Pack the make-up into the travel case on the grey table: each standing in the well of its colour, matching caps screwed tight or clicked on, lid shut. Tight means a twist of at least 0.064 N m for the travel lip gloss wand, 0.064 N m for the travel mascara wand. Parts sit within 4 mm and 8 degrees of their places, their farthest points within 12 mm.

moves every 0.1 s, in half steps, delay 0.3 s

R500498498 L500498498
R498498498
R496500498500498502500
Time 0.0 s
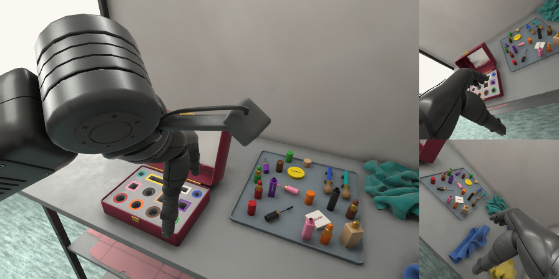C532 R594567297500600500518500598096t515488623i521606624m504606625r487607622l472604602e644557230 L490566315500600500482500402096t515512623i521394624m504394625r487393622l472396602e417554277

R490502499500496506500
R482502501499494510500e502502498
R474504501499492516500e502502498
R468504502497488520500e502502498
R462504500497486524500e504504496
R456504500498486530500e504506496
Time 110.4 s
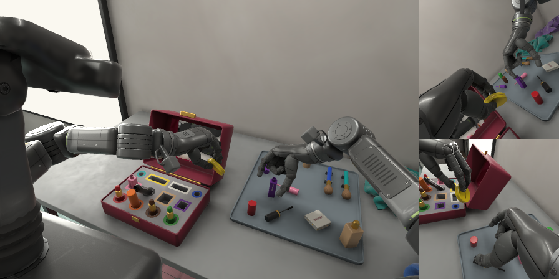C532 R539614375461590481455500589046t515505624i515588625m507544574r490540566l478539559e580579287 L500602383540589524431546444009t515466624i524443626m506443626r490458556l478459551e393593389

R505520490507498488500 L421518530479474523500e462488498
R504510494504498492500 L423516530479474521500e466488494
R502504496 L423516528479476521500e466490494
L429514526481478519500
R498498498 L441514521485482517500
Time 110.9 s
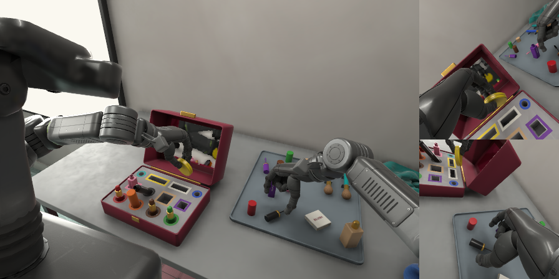C532 R544624370480597490454499589046t515505624i515588625m507544574r490540566l478539559e581581279 L479608390517598513439520423009t515466624i524443626m506443626r490458556l478459551e383588389

L457514516489486513500
L472518509494492508500
L486516503498496504500
L494508500
hold
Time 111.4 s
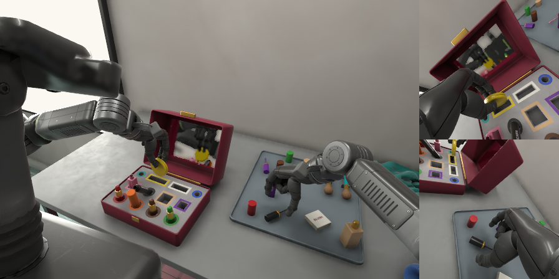C532 R545625370481598490453500588046t515505624i515588625m507544574r490540566l478539559e581581278 L462612396500600499453499412009t515466624i524443626m506443626r490458556l478459551e375587387

hold
R498512498500502500500t500503500i501497500 L498502496502500498500
R498526500t500508500i501492500 L498506496506498496500
R498538498t499512500i500488500 L498510496506498498500
R500540500t500511500i500488500 L498512498
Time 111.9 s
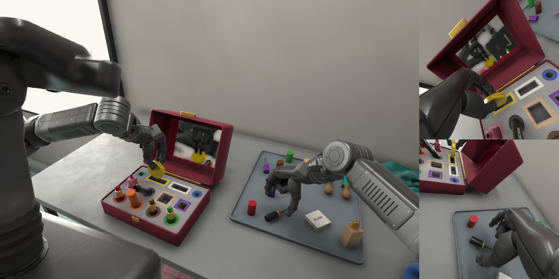C532 R545625370481598490453500588046t515505624i515588625m507544574r490540566l478539559e581581278 L460615397499600498455497411009t515466624i524443626m506443626r490458556l478459551e374588387

R500534498t500510500i500489500 L498514500
R498526498t500508500i500495500 L498516498
R496512498t500498500 L498520498
Rt500503499i500493499m500500499r500500499l501500499 L498520498
Rt500502500i500498500m499500500r500500501l501500500 L498514498
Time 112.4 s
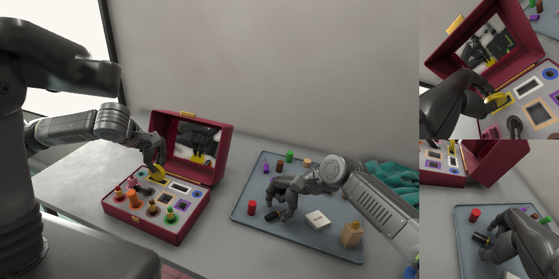C532 R545634370481598490454500589025t515519624i515573625m507544574r490540566l478539559e581584278 L460618397500600501456500410009t515466624i524443626m506443626r490458556l478459551e373590387

Rt500504499i500497499r500501500
Rt500500501i500502500m500500501r500500501
Rt500501500
hold
Rt500505500i500497500
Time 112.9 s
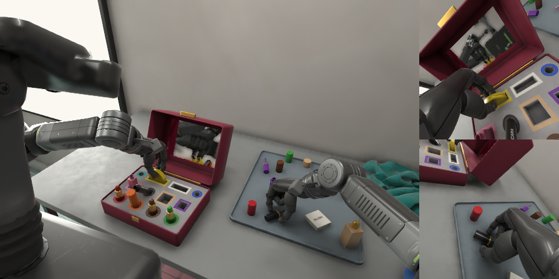C532 R545636370481598490454500589017t515523624i515568625m506544574r490540566l479539559e581584278 L460622396500600501455500410009t515466624i524443626m506443626r490458556l478459551e373592386

R498500500
Rt500504500
Rt500504500i500497500
Rt500504500i500497500
Rt500504500i500497500
Rt500504500i500497500
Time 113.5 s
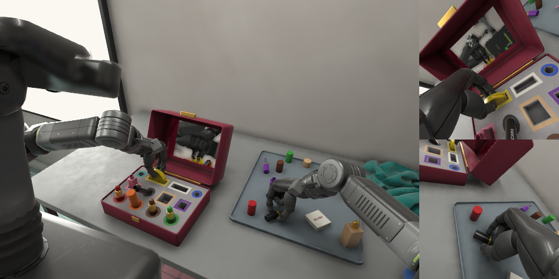C532 R545636370481598490454500589012t515528624i515566625m507544574r490540566l479539559e581584278 L460622396500600501456500410009t515466624i524443626m506443626r490458556l478459551e373592386

Rt500502500i500499500
Rt500503499i500497499m500500499r500500499
Rt501507498i501493498m500500497r500500497l500500498
Rt501511497i502490497
Rm500500497r500500497l501500497
Ri501490497m500500497r500500497
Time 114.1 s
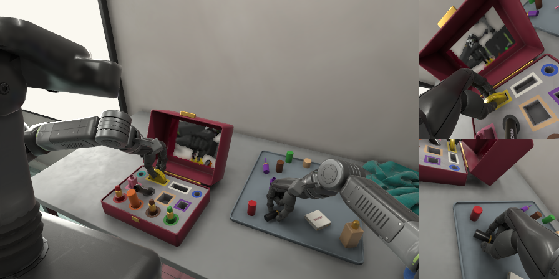C532 R545636370481598490454500589007t515532625i515563625m507544574r490540566l479539559e581584278 L460622396500600501456501410009t515466624i524443626m506443626r490458556l478459551e373592386

Rm500500497r500500497l501500498 Lt501491498i499506498m500504498r500499500
Rm500500497r500500497l500500498 Lt500497499i500502499m500501499r500499500
R500494498m500500497r500500497l500500498 L498500500t500501500i500499500m500499500r500501500
R498480498 Li500498500m500499500r500501500
R496462500500502500500m500500497r500501497l500501498 L498496498t500501500i500498500m500498500
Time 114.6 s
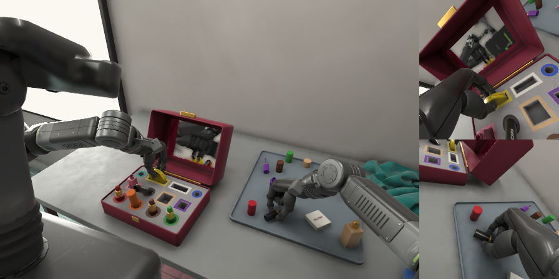C532 R545636370481598490454500589005t515533624i516562625m507544569r490540562l479539556e581584278 L460622396500600501456500410009t515466624i524443626m506443626r490458556l478459551e373592386

R484446503500508506500e500482500 L498478498t500502500i500497500m500497500
R470438508501514514500m500500497l500501498e500482500 L498462496500496498500t500505500i500493500m500494500r500500501l500501501
R455434512501520522500e500488500 L499458488496488496500t500509500i499489500m500490500r500502503l500501503
R445438515501522526500m500501498r499501499l500501499e498488506 L501464478490480495500t500506500r500501506
R441438515501526528500e498488504 L501468472484474493500r500501504l501501506e520472505
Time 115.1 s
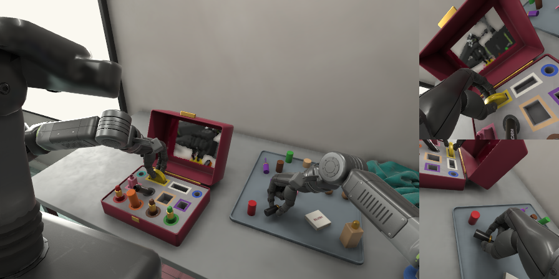C532 R544630370480597491456499590005t515533624i515562625m507544565r490541558l479540553e581582278 L460621396500600501456500410014t515469625i524440626m506440626r490458556l478459551e373592387

R439440515499528528500 L502470468482470493500i500499500e518456505
R439442515500528530500r500502499 L502474466482466493500r500500502l500500503e514446505
R437446515502526530500 L502472466482466491500l500500502e512436499
R437456513502526530500 L502474470482466491500r500500502e506440498
R437460513502528530500 L505472476482466491500r500500502e508438494
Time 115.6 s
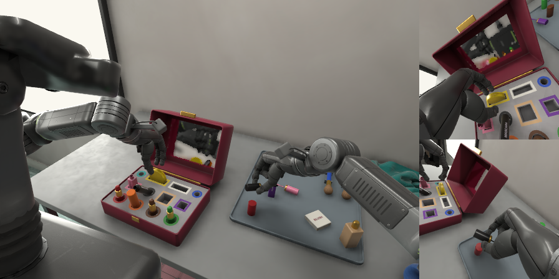C532 R530614375457590498477491597006t515533624i515562625m507545562r490541556l478541551e581579278 L461612391506599491473493404031t514476625i523430626m506430626r490460561l479461557e377585388

R439472515501528528500 L505474482480466493500r500500502l501500501e510454495
R439478515501528528500 L505472490480466493500r500500502e510458493
R437488515500528530500 L508474498480466491500e508466494
R435492515500528530500 L510474503482466491500e508480498
R435500513500528530500 L511476509482466491500
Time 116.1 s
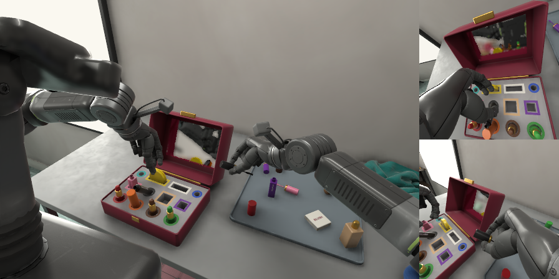C532 R513602379436576512504487599006t515533624i515562625m507545562r490543556l478542551e581576281 L463605383518596478502478403031t514476625i523430626m506430626r490460564l479461559e380569387

R435506513502528530500 L513474515482466493500
R439506515502528530500 L515472521482466493500e514488499
R441508513501528528500 L515474525482466491500e506474494
R449506513501524524500 L514476529484466491500e506476494
R456504510503520520500 L514476529484468491500
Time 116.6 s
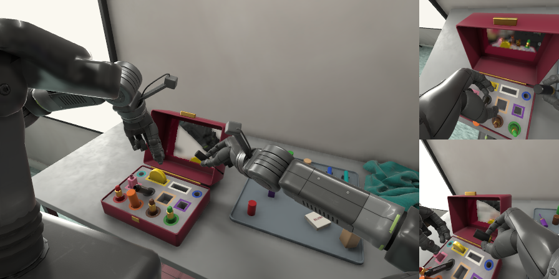C532 R496601384424558529531492595006t515533624i515562625m507545562r490543556l478542551e580578289 L467599385533589470529460413031t514476625i523430626m506430626r490460566l479461560e382564387

R468504508501514516500 L513480525486474493500
R478502503501510510500 L511482519488478495500
R488498501500506506500 L509486512492484496500
R494498498t500510496 L504488508494488496500
hold
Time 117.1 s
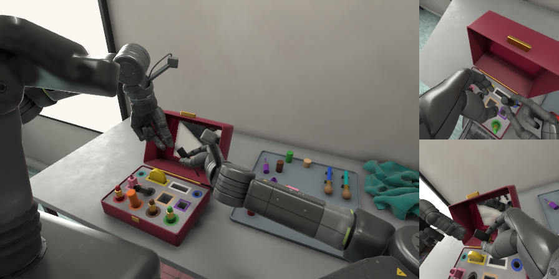C532 R484603388421542545549499587006t515533624i515562625m507545562r490543556l478542551e575590302 L472593392548582468548445432031t514476625i523430626m506430626r490460566l479461560e385561386

hold
hold
hold
hold
R500498498
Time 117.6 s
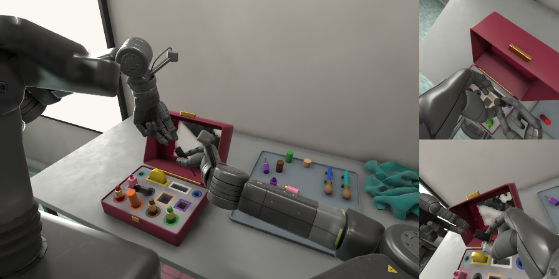C532 R482603388421540547551501586005t515533623i515562625m507545562r490543556l478542551e574592304 L473591394553579469553441439031t514476625i523430626m506430626r490460566l479461560e386560386

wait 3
L506506494504498502500
L511512487506498502500
L517520485504498502500
L517524487
L513522489
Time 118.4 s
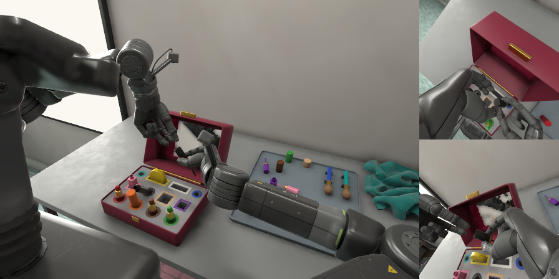C532 R482603388421540547551501586005t515533623i515562625m507545562r490543556l478542551e574592304 L474592394553580471553442439031t514476625i523430626m506430626r490460566l479461560e387560386

L510516491
R498498498 L504508494
hold
L498498498
hold
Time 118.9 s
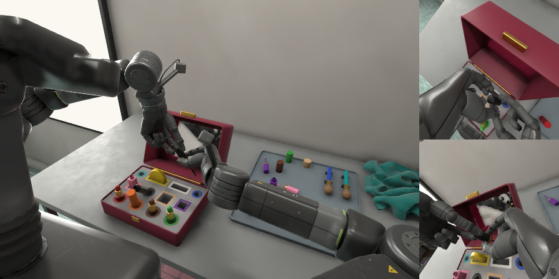C532 R483603388421540547551501586005t515533623i515562625m507545562r490543556l478542551e574592304 L478597391552580472554443438031t514476625i523430626m506430626r490460566l479461560e390562387

hold
L500498498t501494500i500507500m500506500
L500500498
Lt500494500i500508500m500506500
Lt500495500i500507500m500506500
Lt500495500i500507500m500506500
Lt500495499i500508499m500506499
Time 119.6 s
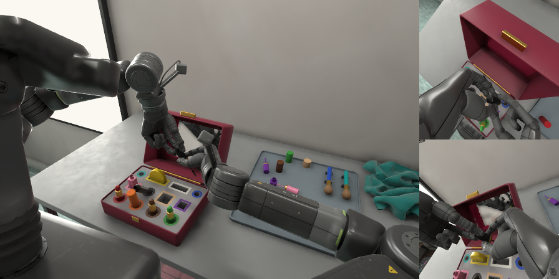C532 R483603388421540547551501586005t515533623i515562625m507545562r490543556l478542551e574592304 L478598391552580472554443438021t515471625i523436626m506435626r490460566l479461560e391562387

Lt500498499i500503499m500502499
Rt502510498 Lt500493498i499503498m500503498l500500499
Lt501488497i499504498m500504498r500500497l500500497
Lt501486496i499506498m500506498
Lr500500497l501500497
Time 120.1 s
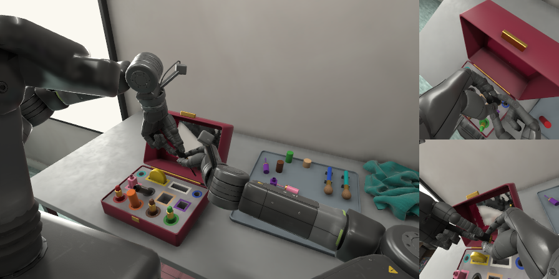C532 R483603388421540547551501586006t514533623i515562625m507545562r490543556l478542551e574592304 L478598391552580472554443438013t515470625i524443626m506440626r490460566l479461559e390562387

L498488498m500506497r500500497l501499498
L498474498m500507497l501499498
L498454498502500502500i498507498r500500497l500500498
R500502498500500498500 L496434498e507458488
L486426493504498508500i499506498r500499497l500500498e507432476
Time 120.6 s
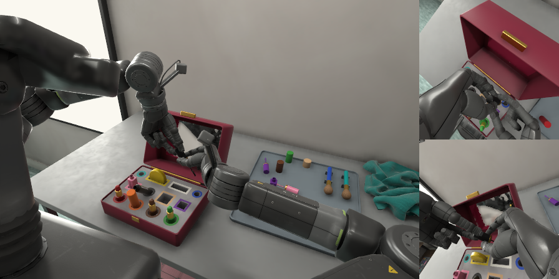C532 R483603388421540547551501586006t516533624i515562625m507545562r490543556l478542551e574592304 L478597391552580472554443438012t515467624i524442626m506439626r490460561l479460555e391562387

L473432485509498520500l500499498e508412464
L463440482514496529500i500503499e508408456
L457452480516496533500t499504503i501502501m500501502r499501508l500501507e510420455
L455466480516496533500t499503503e512430455
Rt499510497 L457472480516496533500t500501502m500502502e512438455
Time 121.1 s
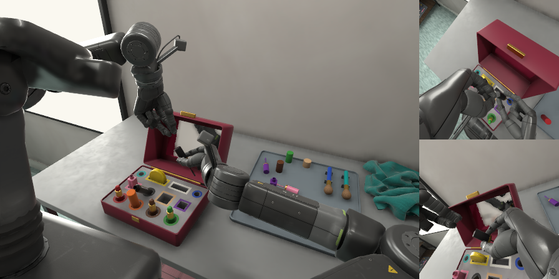C532 R483603388421540547551500586006t516533624i515562625m507545562r490543556l478542551e574592304 L474581390544586476560452436000t516458622i523448624m506446623r491459558l479460552e392549382

L457472480516496533500t500496501m500503501e512440453
L463482482513498527500t501497499i499502499m500501499e512456461
L479492489507498516500t501492497i498504499m500504498r500499498l500500498
Lt501489496i498505498m500505497r500500497l501500497
L498498502500500500500t500496499i499502500m500502500
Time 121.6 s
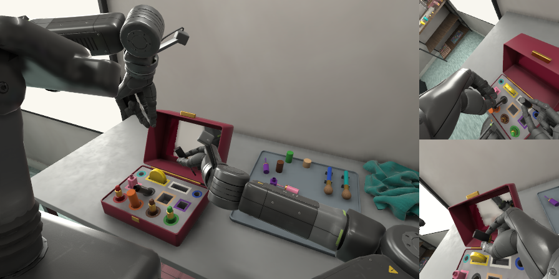C532 R483603388421540547551500586006t515533624i515562625m507545562r490543556l478542551e574592304 L462573385518598491573481434000t515459625i524449625m506448626r490460566l479461560e394530370

Li500502499r500500497l501499497
hold
Lt501496499r500499498l500499498
Lr500499499
hold
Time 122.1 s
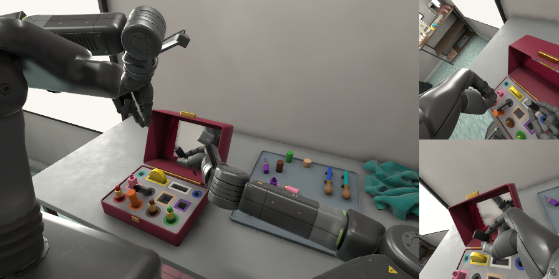C532 R483603388421540547551500586006t515533624i515562625m507545562r490543556l478542551e574592304 L461573385514599492574485434000t515458624i524450625m506449625r490460562l479460556e395527367

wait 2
L502504502498500496500t500497499i499501500m500501499
L506512504495500490500t500503500i500496501m500496500r500500501l500500501e494500500
L511520509495498484500t500512500i501488501m500487500r500500502l500500503e488498499
L515524511493498480500t500517500i501483500m500483500e484508507
L519532515491498474500t500515500i500483500m500486500r500500502e481522519
L521538517488498471500i499491499r500500502l500500502
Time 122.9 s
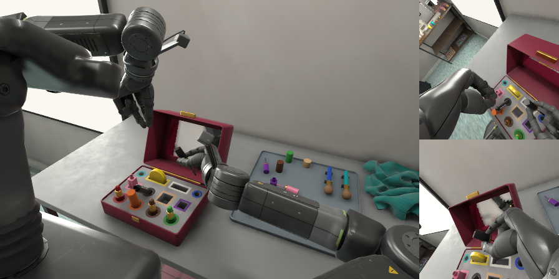C532 R483603388421540547551500586006t515533624i515562625m507545562r490543556l478542551e574592304 L462575386516598491573482434000t515458624i524449626m506448625r490459561l479460555e395528368

L523538517490498470500r500500502
L521536515490498470500r500500502
L519530513491500474500l500501501
L515526511493500480500r500501501
L512518507495498486500r500501501l501501500
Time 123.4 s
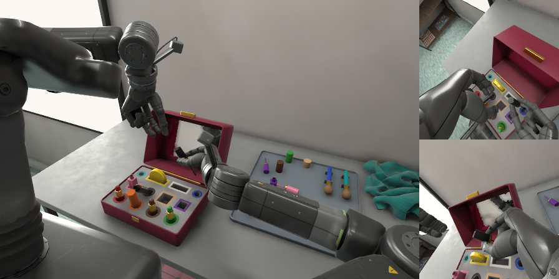C532 R483603388421540547551500586006t515533624i515562625m507545562r490543556l478542551e574592304 L468583389538591484568461438030t515476624i524431625m506430625r490459564l478460558e389533372

L508512504497498490500l501500500
L502504502498500494500
hold
L498498498
hold
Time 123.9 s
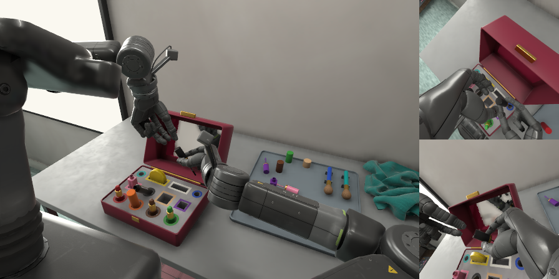C532 R483603388421540547551500586006t515533624i515562625m507545562r490543556l478542551e574592304 L473589392552583479561447441031t515477624i524430625m506430625r490460566l479461559e386539376

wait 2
L506508496502500500500
L512516493502500502500
L518524491502500502500
L518526491
L514524493
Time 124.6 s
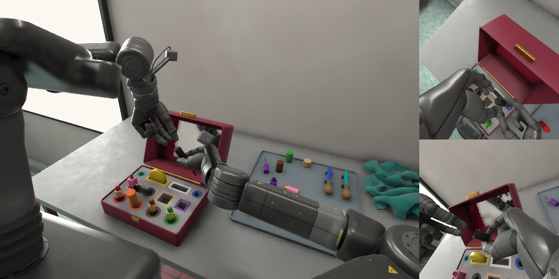C532 R483603388421540547551500586006t515533624i515562625m507545562r490543556l478542551e574592304 L473590392553582479560446441031t515477624i524430625m506430625r490460566l479461559e386540377

L510516495
L504508496
hold
L498498498
hold
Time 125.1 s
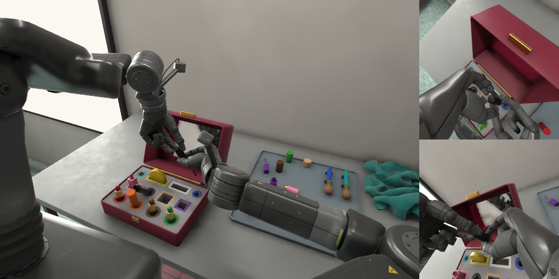C532 R483603388421540547551500586006t515533624i515562625m507545562r490543556l478542551e574592304 L478597391552583479561447441031t515477624i524430625m506430625r490460566l479461559e390542378

hold
Lt500495500i500505500m500505500
L500500498
Lt500495500i500505500m500505500
Lt500496500i500505500m500505500
Lt500496500i500505500m500505500
Lt500496500i500505500m500505500
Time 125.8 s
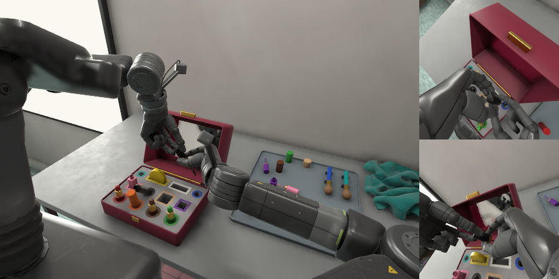C532 R483603388421540547551500586006t515533624i515562625m507545562r490543556l478542551e574592304 L478597390552583479561447441024t515473624i524434625m506434625r490460566l479461559e390542378

Lt500496500i500505500m500505500
Lt500501500i500505500m500500499
Lt500496499i500501499m500502499
Lt501491497i499502498m500504498r500499498l500500499
Lt501489497r500500497l500500497
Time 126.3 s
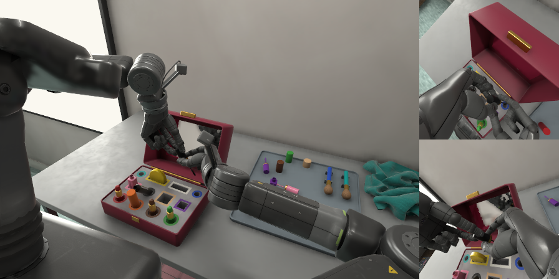C532 R483603388421540547551500586006t515533624i515562625m507545562r490543556l478542551e574592304 L478597390552583479561447441014t515469625i524441626m506439626r490460566l479461559e390542378

Rt501505499i501495499 Li499503499r500500497
R496500500t500499500i500499500 Lt500492498r500500497l501500497
Ri500501500 Li499504499m499505498r500500497
Rt500498500i500501500 Lr500500497l501499498
R504492494t500498500i500502500 Lr500500497l500500498
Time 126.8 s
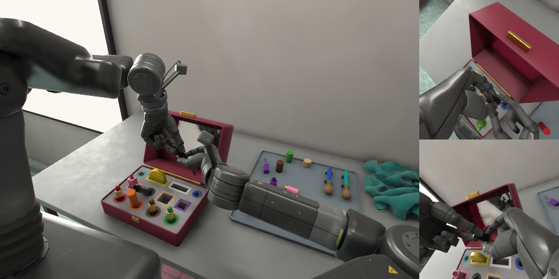C532 R483603388421540547551500586006t515533624i515562625m507545562r490543556l478542551e574592304 L478597390552583479561447441013t515468624i524441625m507440625r490460563l479460557e390542378

R515484487t500498500i500503500 Lt501492498l500500498
R527474483t500494500i500506500m500499504r500498504l500500502 Lt501491498r500499497l500500498
R535468478m500499506l500499503 Ll500499498
R533470478i500502500m499500507r500498507l501497504 L498490498
R525476483m499500506l501498505 L498476500
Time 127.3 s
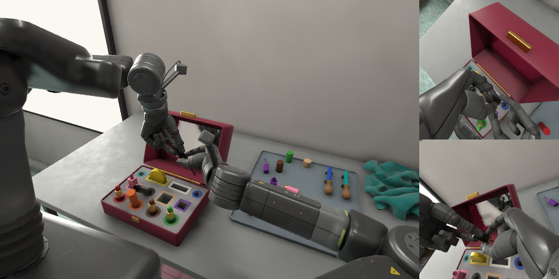C532 R484602387421540547551500586011t515530624i515565625m507545562r490543556l478542551e575591303 L478597390552583479561447441013t515468624i523441625m506440625r490460559l479460554e390542378

R513484489m500500502r500500504l500500503 L492460498502500502500t500491497r500499499l500499499e499480488
Rm500500502r500500502l500500503 L480450497504504504500e493476484
R500496498m500500502r500500502 L462458496509510510500i499505499r499499499e479478483
Rr500500502 L442480495511518515500r499498499e465488488
Rm500500502l500500501 L427498492513522521500m500506498e457492488
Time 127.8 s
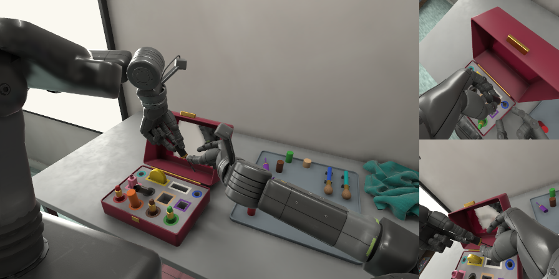C532 R491596383421540547551500586017t515525624i515569625m506544571r490540563l479539557e579587293 L478593390552583480561447441012t515468624i523441625m506440625r490459557l478459552e390540377

Rm500500502 L419504492515524521500t501490497e451494487
L419506492517524523500
L419504492517524521500
L419506490517524523500t501489497
L419506490517524523500
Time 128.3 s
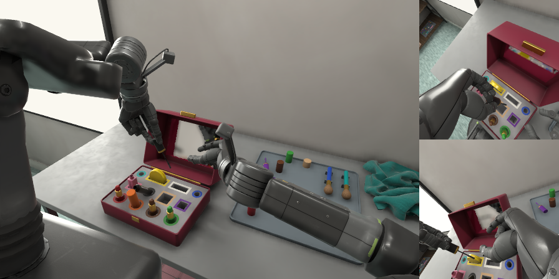C532 R492596383421540547551500586017t515524624i515569625m506543573r490541566l478539559e579587293 L463589389537591482557463427012t515468624i523441625m506440625r490457556l478458551e381536373

L423506492515522521500
L427506492515522521500e449504481
L433506491513520519500
L445502491511516515500
L458502494509512512500
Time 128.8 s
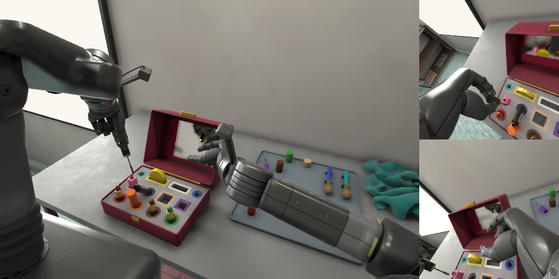C532 R492596383421540547551500586017t515524624i515569625m506543574r490541566l478539559e579587293 L441591388515598491545485412012t515467624i523441626m506440626r490457556l478458551e366537369

L470502496507510510500
L482500497504506506500
hold
L498498498
hold
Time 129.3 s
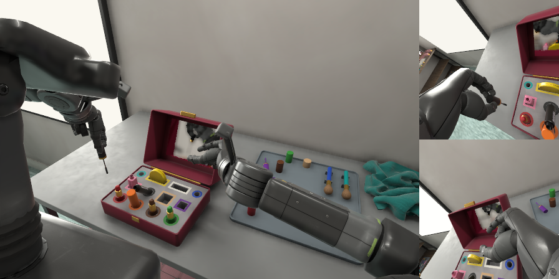C532 R491596383421540547551500586017t515524624i515569625m506543574r490541566l478539559e579587293 L428593387501600499533499406012t515467624i523441626m506440626r490457556l478458551e356539365

hold
hold
hold
L500498496
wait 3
R488498495
R475498489
R463498486e491498528
R461498484
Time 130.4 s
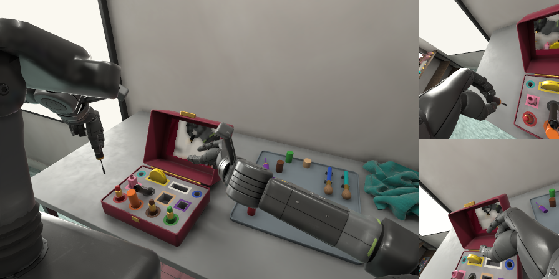C532 R491596383421540547551500586017t515524624i515569625m506543574r490541566l478539559e579587293 L427593386500600500532500405012t515467624i523441626m506440626r490457556l478458551e356539365

R467498488 Lt500490497i499506498m500506497
R475498489
R486498495
hold
L500498498
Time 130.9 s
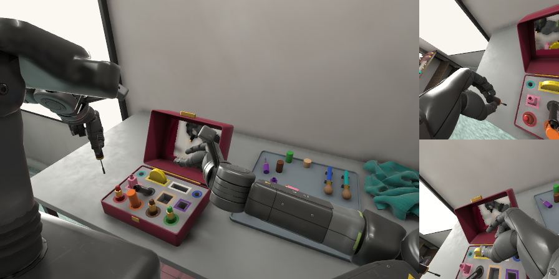C532 R483596380421540547551500586017t515524624i515569625m506543574r490541566l478539559e577587299 L427593386500600500532500405012t515468624i523441625m506440625r490457556l478458551e356539365

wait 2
Rt500499500i500502501m500500501
Rt500491502i501511502m499501512
Rt500478502i503522502m498511532
Rt500470499i506528499m498539546
Rt501473497i505523497m501561537
Ri505514497m502544519
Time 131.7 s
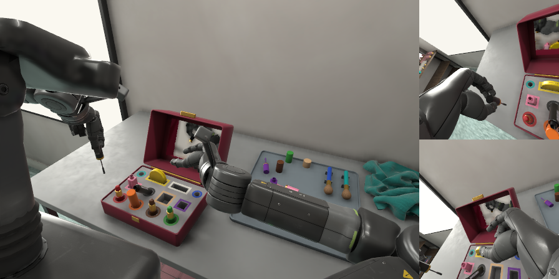C532 R482596380421540547551500586026t515519626i516577627m506543582r490541566l478539559e576588301 L427593386500600500532500405012t514468624i523442625m506440625r490457556l478458551e356539365

Rm502527502
hold
Rt500499500
hold
Rm500501500
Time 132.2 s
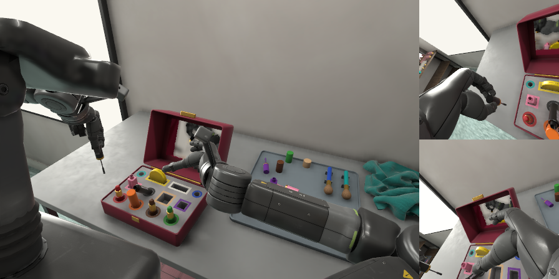C532 R482596380421540547551500586096t515488623i523605624m506603626r490541566l478539559e576588301 L427593386500600500532500405012t514468624i523442625m506440625r490457556l478458551e356539365

R498498498502498498500t500506501i500492501m500494500
R496498502502496492500t500511502i500487501m500489500
R494498506503494486500t500515501i500487500m500488500
R491498511505490482500i500489500m500488500
R487502511505488476500i500488500m500488500
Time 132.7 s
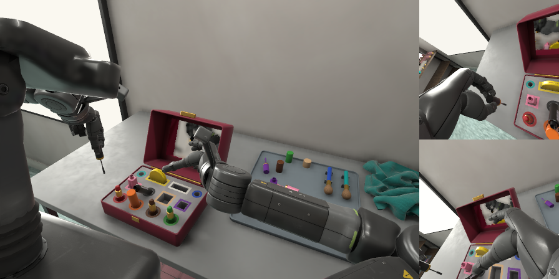C532 R482596380421541546550499586096t515490623i523600625m506602625r490541566l478539559e576588301 L427593386500600500532500405012t514468624i523442625m506440625r490457556l478458551e356539365

R483502513507484472500i500488500m500488500
R483500517508484470500t499502498i500489500m500488500
R483500517508482468500t500507500i500488500m500488500e487466525
R483500515508482466500t500512500i500495500m500488500e485462525
R483502515508482466500t500512500i500495500m500495500e483464525
